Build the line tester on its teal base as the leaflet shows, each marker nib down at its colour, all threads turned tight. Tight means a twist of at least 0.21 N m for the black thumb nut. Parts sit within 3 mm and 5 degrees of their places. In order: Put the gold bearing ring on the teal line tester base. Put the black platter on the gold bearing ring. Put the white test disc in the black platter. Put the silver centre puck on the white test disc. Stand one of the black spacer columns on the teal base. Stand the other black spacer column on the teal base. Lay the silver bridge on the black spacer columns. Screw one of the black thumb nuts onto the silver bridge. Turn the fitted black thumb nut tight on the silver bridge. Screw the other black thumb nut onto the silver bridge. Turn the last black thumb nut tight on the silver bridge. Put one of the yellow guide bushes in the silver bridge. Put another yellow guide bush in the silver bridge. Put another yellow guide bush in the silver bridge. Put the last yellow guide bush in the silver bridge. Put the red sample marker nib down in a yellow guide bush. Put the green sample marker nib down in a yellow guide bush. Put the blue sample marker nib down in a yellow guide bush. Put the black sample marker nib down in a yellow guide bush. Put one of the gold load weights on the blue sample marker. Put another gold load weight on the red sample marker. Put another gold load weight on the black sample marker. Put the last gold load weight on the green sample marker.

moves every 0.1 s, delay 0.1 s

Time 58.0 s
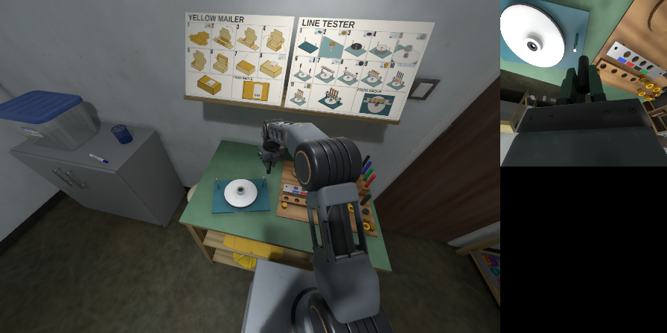C548 R520646385500600500591500541019e536562309

R492509502
R499505501
R501502500
hold
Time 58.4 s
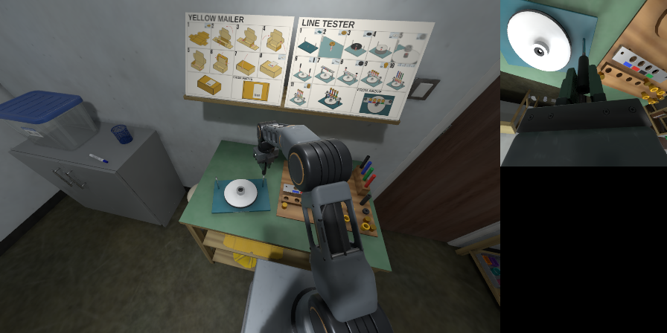C548 R517649386500600500591500541019e534565311

hold
hold
R500502499
R500505499501500500500
R500507499
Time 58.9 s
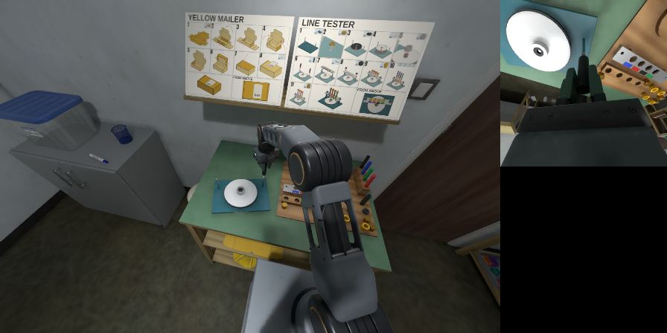C548 R517650386500600500591500541019e534564311

R500507500
R500507500
R500505500
hold
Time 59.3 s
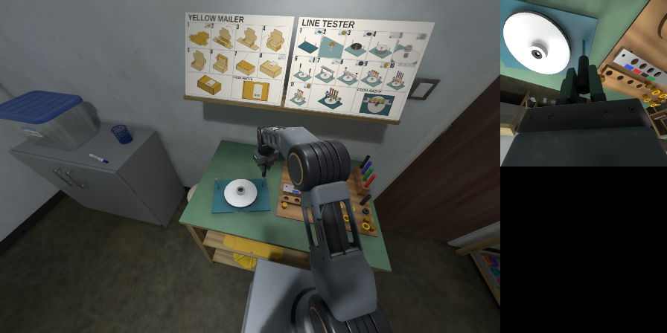C548 R517653386500600501591500541019e533565311

hold
hold
R500504500
R500510500
R500520500
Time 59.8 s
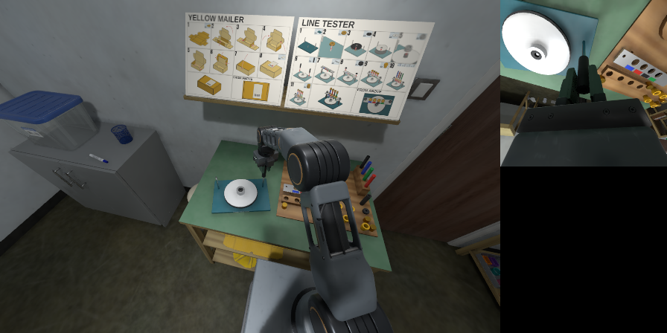C548 R517654386500600501591500541019e533566312

R500528500
R501532500
R501532500
R500531500
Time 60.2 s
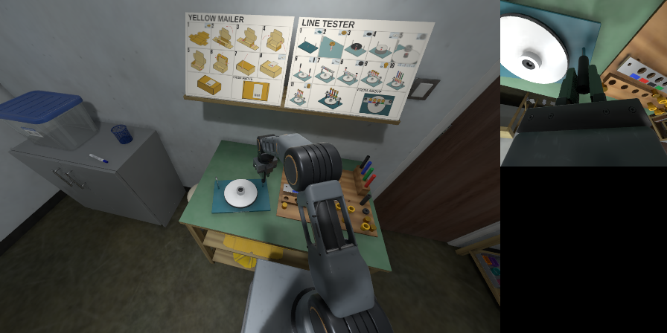C548 R517666386500600501591500541019e533570315

R500527501
R500519500
R500510500
R500504500
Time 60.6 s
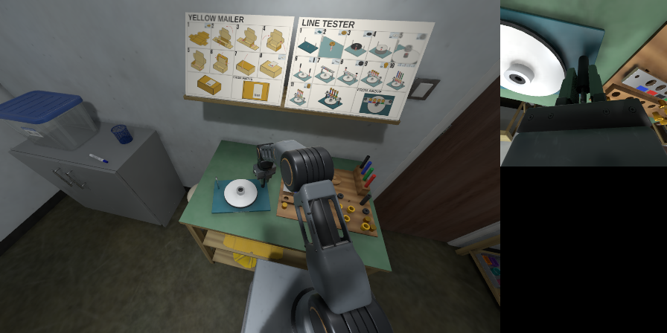C548 R517676386500600501591500541019e532576318

R500501500
hold
hold
R500500500500500500512
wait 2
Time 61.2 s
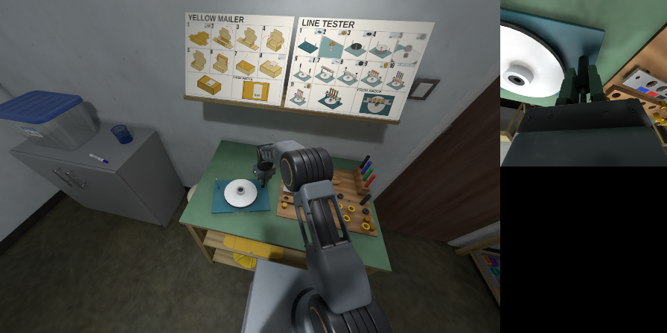C548 R517676386500600501591500541019e532577319

hold
hold
hold
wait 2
R500493500
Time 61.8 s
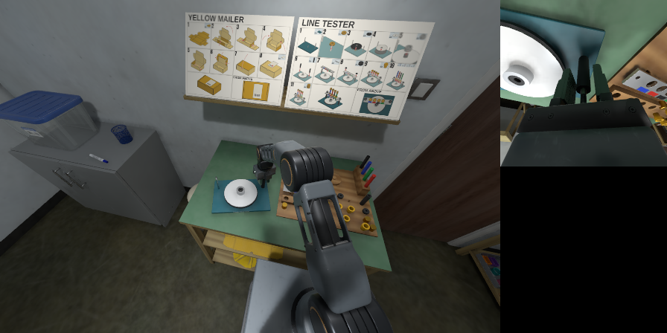C548 R517676386500600501591500541031e532577319

R501484500
R501470500
R504460499500500500507
R513463497
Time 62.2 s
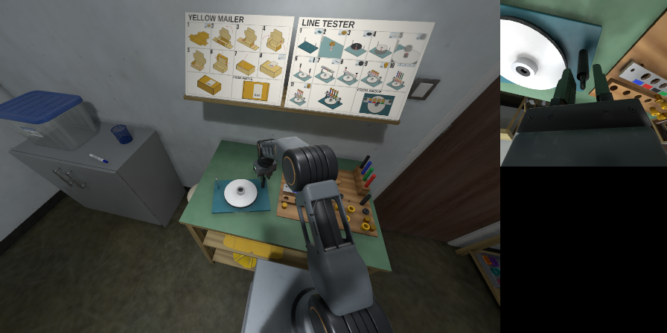C548 R517668386500600501591500541031e532573317

R526474495
R539490492
R548499491
R552503489
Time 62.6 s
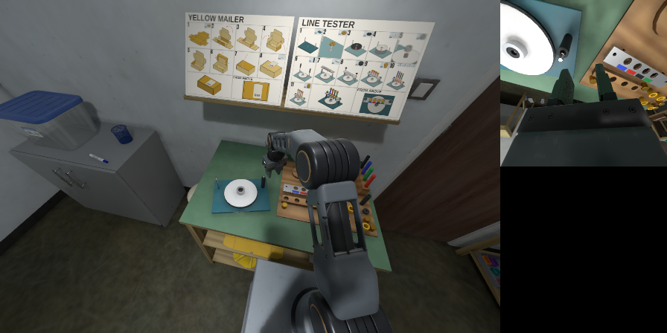C548 R530659383500600501591500541038e538565312

R553504489
R553504489
R553504489
R552504489
